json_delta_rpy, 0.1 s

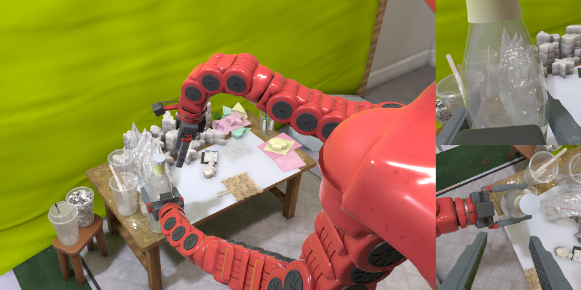R 680 135 317, 22 12 -97, 86 -49 14, 54. L 772 160 133, 94 -24 -22, -26 -96 -5, 72. Camera -159 628 1099, 64 -47 -61, -58 -82 2

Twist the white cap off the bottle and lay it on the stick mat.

{"right": {"position": {"x": -0.5, "y": 0.6, "z": 0.5}}, "left": {"position": {"x": -4.4, "y": -2.1, "z": 0.6}, "rotation": {"roll": 0.8, "pitch": -1.7, "yaw": 0.0}, "grip": 0.77}}
